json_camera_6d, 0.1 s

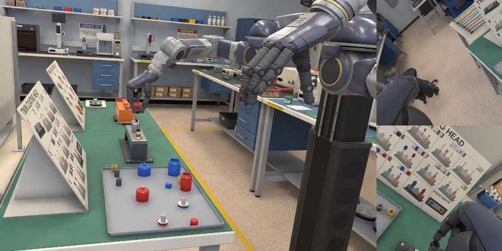R -173 -57 1175, -8 96 26, -96 0 -29, 2, tips 16 35 125, 16 60 126, 7 44 69, -10 41 62, -22 39 56. L 147 -47 559, -8 96 26, 96 0 28, 96, tips 15 12 123, 21 -106 124, 4 -106 125, -13 -107 122, -28 -104 102. Base. Camera 1314, 8 -96 -26
{"right": {"position": [-0.173, -0.057, 1.175], "rotation": [0.276, 0.271, -0.922, -0.958, -0.002, -0.287], "gripper": 0.002, "thumb": [0.016, 0.035, 0.125], "index": [0.016, 0.060, 0.126], "middle": [0.007, 0.044, 0.069], "ring": [-0.010, 0.041, 0.062], "little": [-0.022, 0.039, 0.056]}, "left": {"position": [0.147, -0.047, 0.559], "rotation": [-0.273, -0.269, 0.924, 0.959, 0.001, 0.284], "gripper": 0.096, "thumb": [0.015, 0.012, 0.123], "index": [0.021, -0.106, 0.124], "middle": [0.004, -0.106, 0.125], "ring": [-0.013, -0.107, 0.122], "little": [-0.028, -0.104, 0.102]}, "base": [0.000, 0.000, 0.000]}

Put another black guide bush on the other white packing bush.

{"right": {"position": [-0.184, -0.073, 1.223], "rotation": [0.275, 0.273, -0.922, -0.958, -0.001, -0.286], "gripper": 0.000, "thumb": [0.016, 0.040, 0.123], "index": [0.016, 0.055, 0.125], "middle": [0.007, 0.044, 0.070], "ring": [-0.010, 0.041, 0.062], "little": [-0.021, 0.039, 0.056]}, "left": {"position": [0.147, -0.046, 0.559], "rotation": [-0.274, -0.267, 0.924, 0.959, 0.001, 0.284], "gripper": 0.096, "thumb": [0.015, 0.012, 0.123], "index": [0.021, -0.106, 0.124], "middle": [0.004, -0.106, 0.125], "ring": [-0.013, -0.107, 0.122], "little": [-0.028, -0.104, 0.102]}, "base": [0.000, 0.000, 0.000]}
